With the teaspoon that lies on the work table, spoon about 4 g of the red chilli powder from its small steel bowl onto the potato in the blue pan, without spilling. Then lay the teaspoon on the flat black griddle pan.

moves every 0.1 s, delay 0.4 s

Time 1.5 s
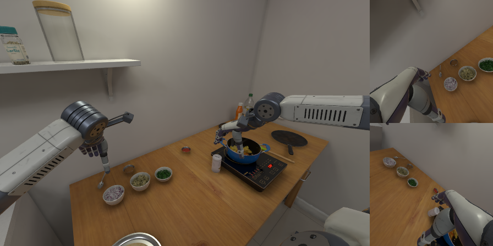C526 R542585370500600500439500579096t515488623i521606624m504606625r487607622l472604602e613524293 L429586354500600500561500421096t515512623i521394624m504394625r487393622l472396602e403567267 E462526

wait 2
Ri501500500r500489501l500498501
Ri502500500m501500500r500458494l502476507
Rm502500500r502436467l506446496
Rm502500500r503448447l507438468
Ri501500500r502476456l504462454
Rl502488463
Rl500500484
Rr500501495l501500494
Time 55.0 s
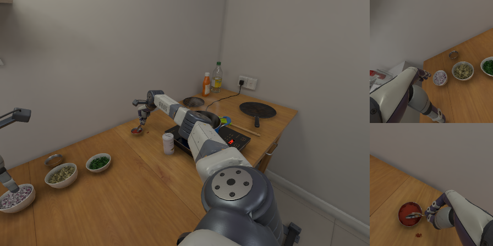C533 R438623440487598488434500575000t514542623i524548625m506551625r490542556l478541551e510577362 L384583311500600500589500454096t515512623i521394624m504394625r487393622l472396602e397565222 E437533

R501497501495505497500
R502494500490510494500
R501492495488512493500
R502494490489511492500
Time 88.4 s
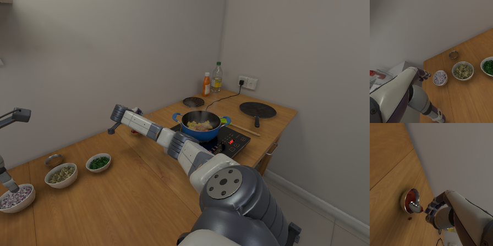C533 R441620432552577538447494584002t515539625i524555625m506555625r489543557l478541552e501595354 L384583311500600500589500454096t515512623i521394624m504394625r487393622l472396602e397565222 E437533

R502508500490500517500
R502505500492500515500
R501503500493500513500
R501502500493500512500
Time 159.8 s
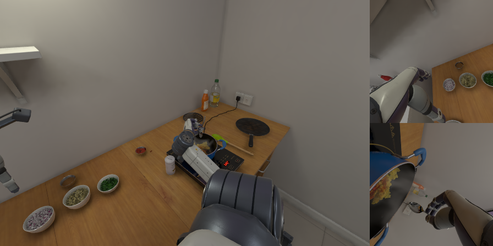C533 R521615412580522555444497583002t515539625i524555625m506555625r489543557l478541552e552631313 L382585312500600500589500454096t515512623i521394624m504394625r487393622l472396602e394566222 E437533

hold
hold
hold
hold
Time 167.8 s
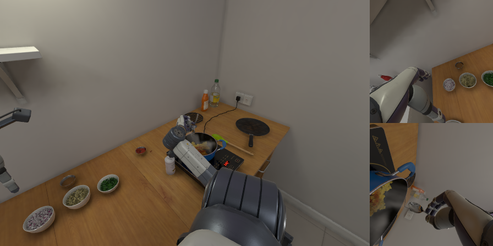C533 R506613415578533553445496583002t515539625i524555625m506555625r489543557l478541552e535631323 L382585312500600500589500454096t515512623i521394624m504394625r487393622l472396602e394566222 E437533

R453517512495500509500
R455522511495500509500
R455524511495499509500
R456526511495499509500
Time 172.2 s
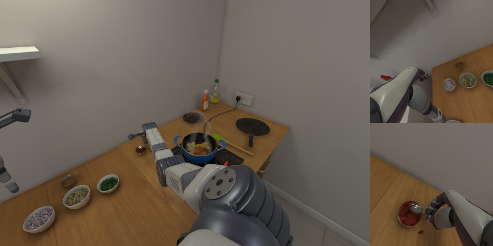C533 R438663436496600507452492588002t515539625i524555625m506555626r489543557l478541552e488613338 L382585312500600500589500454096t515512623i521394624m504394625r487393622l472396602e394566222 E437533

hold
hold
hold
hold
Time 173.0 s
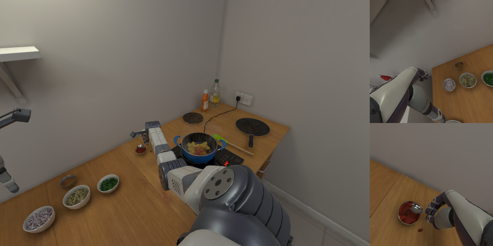C533 R439661435493600506452491588002t515539625i524555625m506555626r489543557l478541552e489614337 L382585312500600500589500454096t515512623i521394624m504394625r487393622l472396602e394566222 E437533

hold
hold
hold
hold
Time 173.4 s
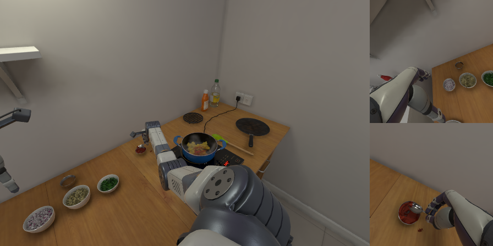C533 R439661435493600506452491588002t515539625i524555625m506555626r489543557l478541552e489614337 L382585312500600500589500454096t515512623i521394624m504394625r487393622l472396602e394566222 E437533

hold
hold
hold
hold
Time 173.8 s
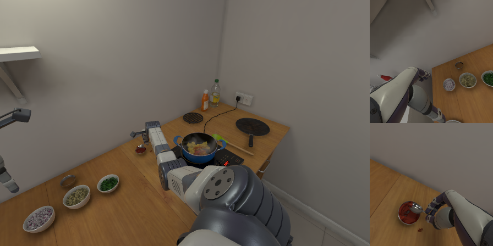C533 R439661435493600506452491588002t515539625i524555625m506555626r489543557l478541552e489614338 L382585312500600500589500454096t515512623i521394624m504394625r487393622l472396602e394566222 E437533

hold
hold
hold
hold
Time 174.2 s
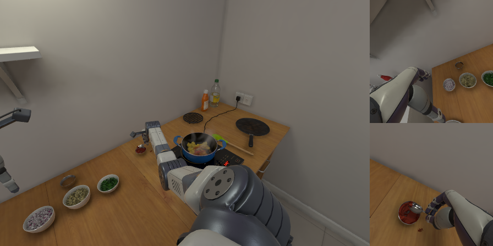C533 R439661435493600506452491588002t515539625i524555625m506555626r489543557l478541552e489614338 L382585312500600500589500454096t515512623i521394624m504394625r487393622l472396602e394566222 E437533

hold
hold
hold
hold
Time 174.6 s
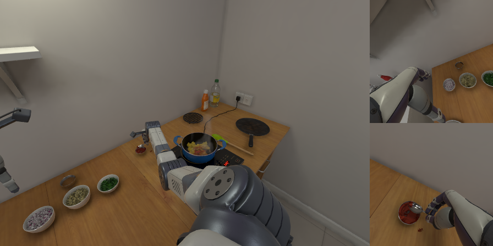C533 R439661435493600506452491588002t515539625i524555625m506555626r489543557l478541552e489614337 L382585312500600500589500454096t515512623i521394624m504394625r487393622l472396602e394566222 E437533

hold
hold
hold
hold
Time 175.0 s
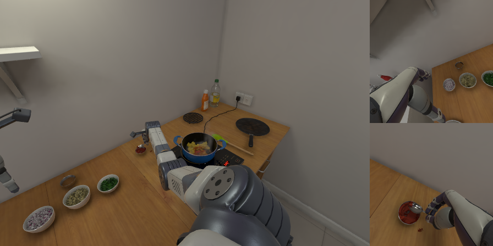C533 R439661435493600506452491588002t515539625i524555625m506555626r489543557l478541552e489614337 L382585312500600500589500454096t515512623i521394624m504394625r487393622l472396602e394566222 E437533

hold
hold
hold
hold
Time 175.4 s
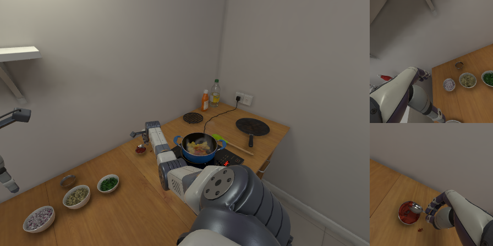C533 R439661435493600506452491588002t515539625i524555625m506555626r489543557l478541552e489614337 L382585312500600500589500454096t515512623i521394624m504394625r487393622l472396602e394566222 E437533

hold
hold
hold
hold
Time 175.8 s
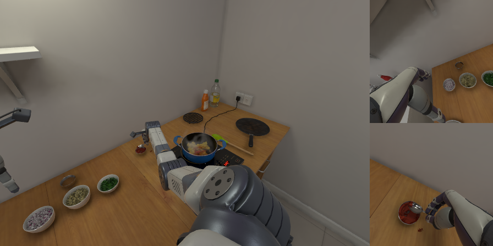C533 R439661435493600506452491588002t515539625i524555625m506555626r489543557l478541552e489614337 L382585312500600500589500454096t515512623i521394624m504394625r487393622l472396602e394566222 E437533

hold
hold
hold
hold
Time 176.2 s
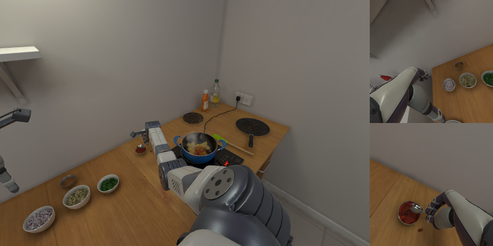C533 R439661435493600506452491588002t515539625i524555625m506555626r489543557l478541552e489614337 L382585312500600500589500454096t515512623i521394624m504394625r487393622l472396602e394566222 E437533

hold
hold
hold
hold
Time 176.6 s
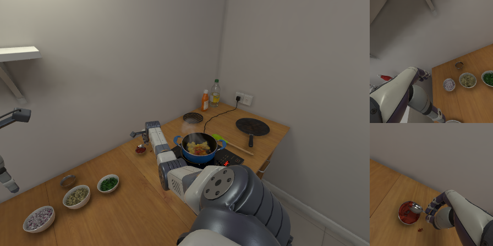C533 R439661435493600506452491588002t515539625i524555625m506555626r489543557l478541552e489614337 L382585312500600500589500454096t515512623i521394624m504394625r487393622l472396602e394566222 E437533

hold
hold
hold
hold
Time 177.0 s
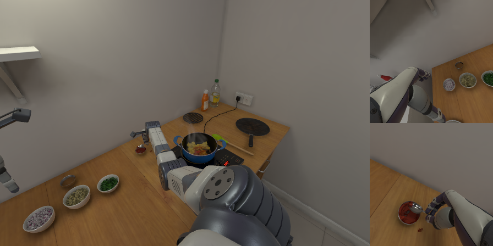C533 R439661435493600506452491588002t515539625i524555625m506555626r489543557l478541552e489614337 L382585312500600500589500454096t515512623i521394624m504394625r487393622l472396602e394566222 E437533

hold
hold
hold
hold
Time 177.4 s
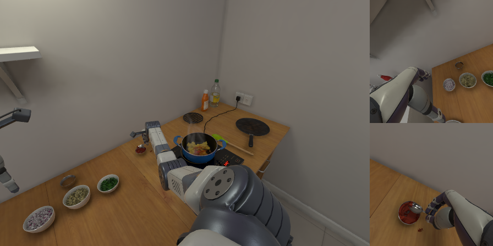C533 R439661435493600506452491588002t515539625i524555625m506555626r489543557l478541552e489614337 L382585312500600500589500454096t515512623i521394624m504394625r487393622l472396602e394566222 E437533

hold
hold
hold
hold
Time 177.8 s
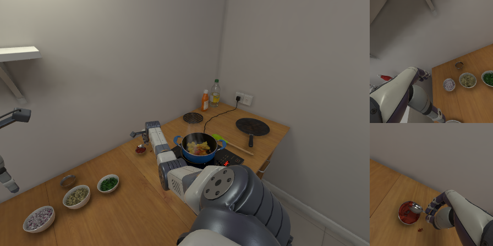C533 R439661435493600506452491588002t515539625i524555625m506555626r489543557l478541552e489614337 L382585312500600500589500454096t515512623i521394624m504394625r487393622l472396602e394566222 E437533

hold
hold
hold
hold
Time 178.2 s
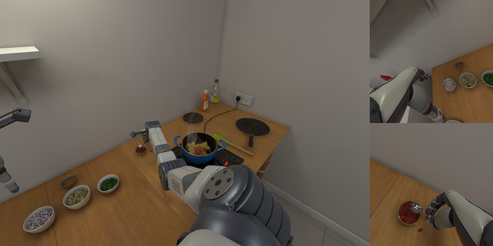C533 R439661435493600506452491588002t515539625i524555625m506555626r489543557l478541552e489614337 L382585312500600500589500454096t515512623i521394624m504394625r487393622l472396602e394566222 E437533

hold
hold
hold
hold
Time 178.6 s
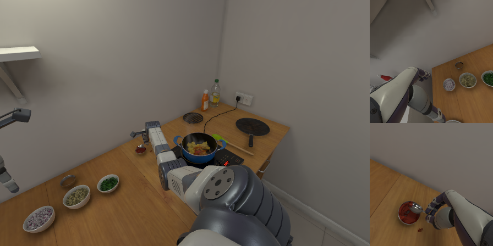C533 R439661435493600506452491588002t515539625i524555625m506555626r489543557l478541552e489614337 L382585312500600500589500454096t515512623i521394624m504394625r487393622l472396602e394566222 E437533

hold
hold
hold
hold
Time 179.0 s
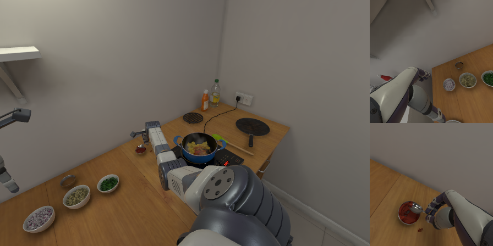C533 R439661435493600506452491588002t515539625i524555625m506555626r489543557l478541552e489614337 L382585312500600500589500454096t515512623i521394624m504394625r487393622l472396602e394566222 E437533

hold
hold
hold
hold
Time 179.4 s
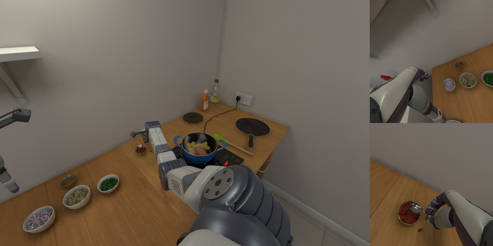C533 R439661435493600506452491588002t515539625i524555625m506555626r489543557l478541552e489614337 L382585312500600500589500454096t515512623i521394624m504394625r487393622l472396602e394566222 E437533

hold
hold
hold
hold
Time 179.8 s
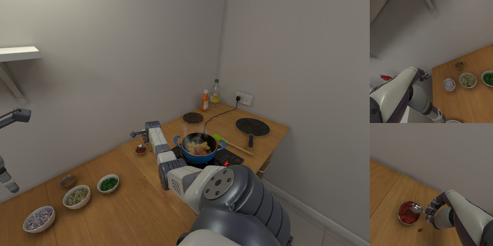C533 R439661435493600506452491588002t515539625i524555625m506555626r489543557l478541552e489614337 L382585312500600500589500454096t515512623i521394624m504394625r487393622l472396602e394566222 E437533

hold
hold
hold
hold
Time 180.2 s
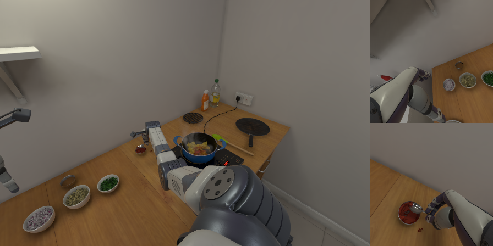C533 R439661435493600506452491588002t515539625i524555625m506555626r489543557l478541552e489614337 L382585312500600500589500454096t515512623i521394624m504394625r487393622l472396602e394566222 E437533

hold
hold
hold
hold
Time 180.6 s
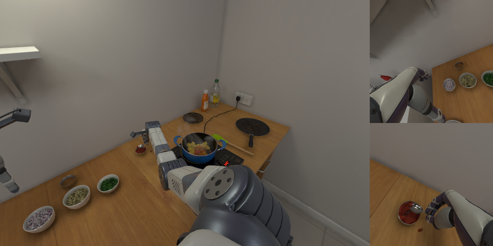C533 R439661435493600506452491588002t515539625i524555625m506555626r489543557l478541552e489614337 L382585312500600500589500454096t515512623i521394624m504394625r487393622l472396602e394566222 E437533

hold
hold
hold
hold
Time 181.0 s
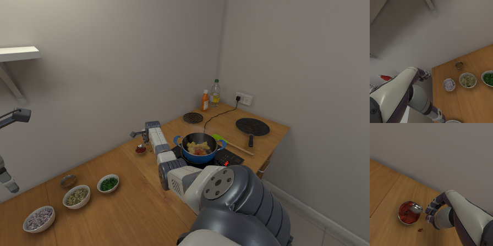C533 R439661435493600506452491588002t515539625i524555625m506555626r489543557l478541552e489614337 L382585312500600500589500454096t515512623i521394624m504394625r487393622l472396602e394566222 E437533

hold
hold
hold
hold
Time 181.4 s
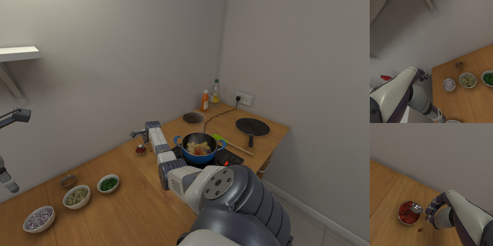C533 R439661435493600506452491588002t515539625i524555625m506555626r489543557l478541552e489614337 L382585312500600500589500454096t515512623i521394624m504394625r487393622l472396602e394566222 E437533

hold
hold
hold
hold
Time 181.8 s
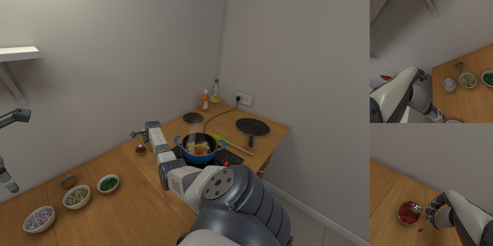C533 R439661435493600506452491588002t515539625i524555625m506555626r489543557l478541552e489614337 L382585312500600500589500454096t515512623i521394624m504394625r487393622l472396602e394566222 E437533

hold
hold
hold
hold
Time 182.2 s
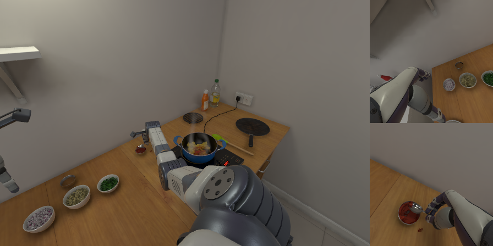C533 R439661435493600506452491588002t515539625i524555625m506555626r489543557l478541552e489614337 L382585312500600500589500454096t515512623i521394624m504394625r487393622l472396602e394566222 E437533

hold
hold
hold
hold
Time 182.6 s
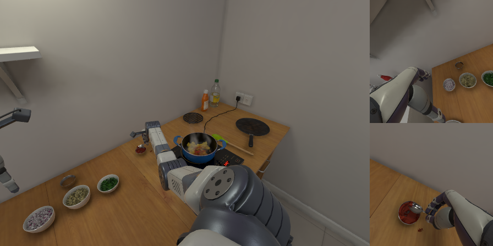C533 R439661435493600506452491588002t515539625i524555625m506555626r489543557l478541552e489614337 L382585312500600500589500454096t515512623i521394624m504394625r487393622l472396602e394566222 E437533

hold
hold
hold
hold
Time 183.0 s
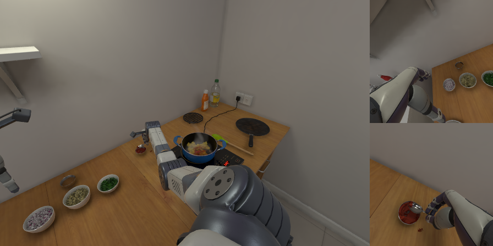C533 R439661435493600506452491588002t515539625i524555625m506555626r489543557l478541552e489614337 L382585312500600500589500454096t515512623i521394624m504394625r487393622l472396602e394566222 E437533

hold
hold
hold
hold
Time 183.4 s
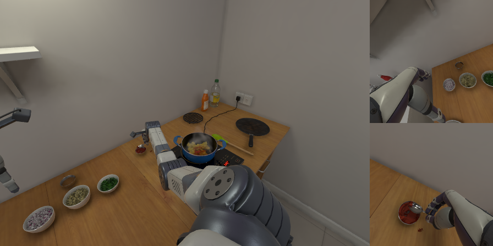C533 R439661435493600506452491588002t515539625i524555625m506555626r489543557l478541552e489614337 L382585312500600500589500454096t515512623i521394624m504394625r487393622l472396602e394566222 E437533

hold
hold
hold
hold
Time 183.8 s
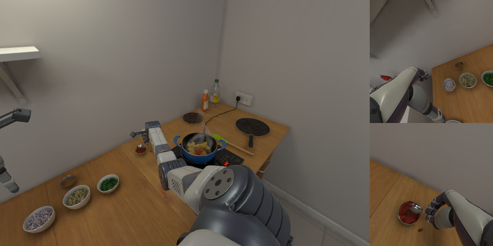C533 R439661435493600506452491588002t515539625i524555625m506555626r489543557l478541552e489614337 L382585312500600500589500454096t515512623i521394624m504394625r487393622l472396602e394566222 E437533

hold
hold
hold
hold
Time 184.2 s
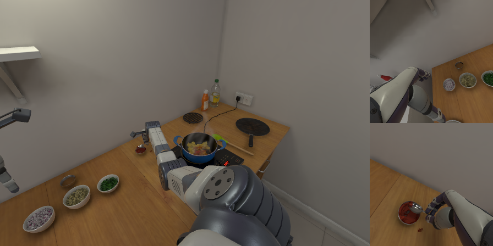C533 R439661435493600506452491588002t515539625i524555625m506555626r489543557l478541552e489614337 L382585312500600500589500454096t515512623i521394624m504394625r487393622l472396602e394566222 E437533

hold
hold
hold
hold
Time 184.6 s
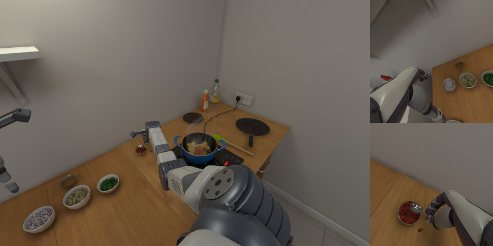C533 R439661435493600506452491588002t515539625i524555625m506555626r489543557l478541552e489614337 L382585312500600500589500454096t515512623i521394624m504394625r487393622l472396602e394566222 E437533

hold
hold
hold
hold
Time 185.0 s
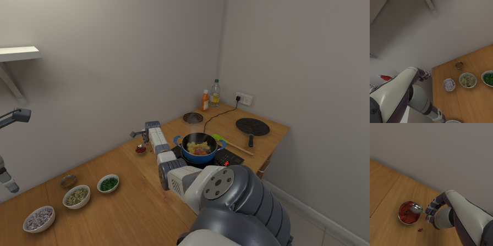C533 R439661435493600506452491588002t515539625i524555625m506555626r489543557l478541552e489614337 L382585312500600500589500454096t515512623i521394624m504394625r487393622l472396602e394566222 E437533

hold
R500496500504500493500
R500493500508500487500
R499491499510500484500
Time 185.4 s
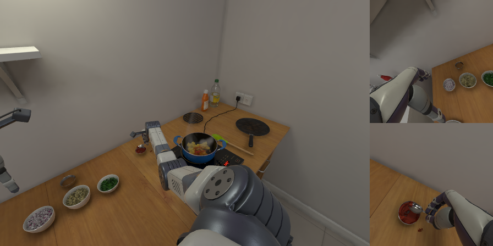C533 R439661435493600506452491588002t515539625i524555625m506555626r489543557l478541552e489614337 L382585312500600500589500454096t515512623i521394624m504394625r487393622l472396602e394566222 E437533

R499492498510500483500
R499493499510500483500
R499494499510500484500
R498496498510500484500
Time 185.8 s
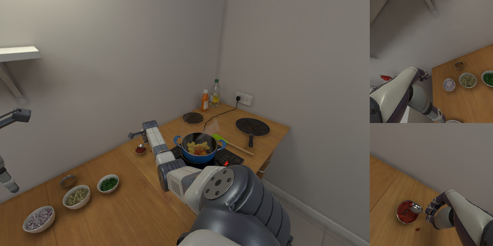C533 R439659436505599513451491587002t515539625i524555625m506555626r489543557l478541552e488615336 L382585311500600500589500454096t515512623i521394624m504394625r487393622l472396602e394566222 E437533

R497499498510500484500
R497505498507500488500
R498511499505500492500
R499513499502500497500
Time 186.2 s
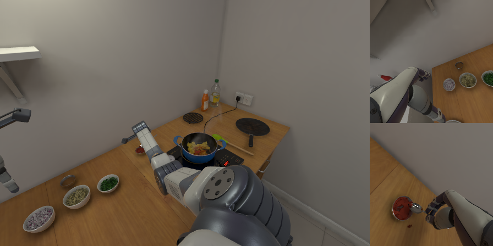C533 R440656436528592527449490586002t515539625i524555625m506555626r489543557l478541552e485615334 L382585312500600500589500454096t515512623i521394624m504394625r487393622l472396602e394566222 E437533

R499513499499500501500
R499510499498500504500
R498508499497500507500
R499507499495500510500
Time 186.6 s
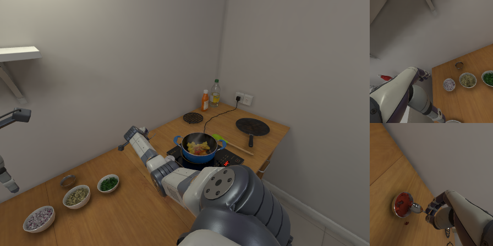C533 R439658435543583536448490585002t515539625i524555625m506555626r489543557l478541552e484615334 L382585312500600500589500454096t515512623i521394624m504394625r487393622l472396602e395566222 E437533

R499507500493500511500
R500506500493500511500
R498505499494500511500
R498504499495500509500
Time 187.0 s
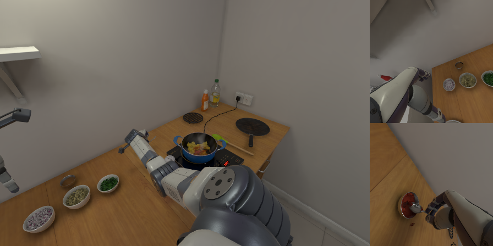C533 R438662435536587533448490585002t515539625i524555625m506555626r489543557l478541552e484615333 L382585312500600500589500454096t515512623i521394624m504394625r487393622l472396602e394566222 E437533

R498503499496500507500
R498502499496500506500
R499501499496500507500
R500500500496500508500
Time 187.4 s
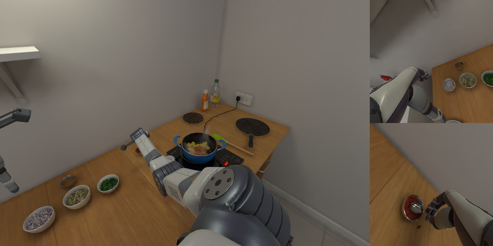C533 R437665434522595524450489586002t515539625i524555625m506555626r489543557l478541552e486615334 L382585312500600500589500454096t515512623i521394624m504394625r487393622l472396602e394566222 E437533

R502499501495500509500
R502497501495500509500
R503496502495500508500
R504494502495500507500
